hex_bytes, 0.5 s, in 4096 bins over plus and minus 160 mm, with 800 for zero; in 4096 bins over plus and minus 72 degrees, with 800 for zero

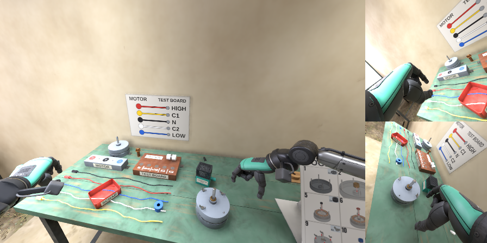R 232 390 352, -1 100 0, -69 -1 72, 53, tips 15 0 125, 15 92 126, 6 44 74, -10 40 66, -22 39 59. L -420 337 343, -19 82 53, 28 57 -77, 9, tips 15 -29 125, 15 -63 125, 6 -44 74, -10 -40 66, -21 -39 60. Base. Camera 1368, 0 37 93, 100 -1 0

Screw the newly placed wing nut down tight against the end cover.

81E9D18077A384C48ABF17FE8B2805801730808800800800800800800800800800800800800800800800E6D800800800800800800800800800800800800800800800800800800
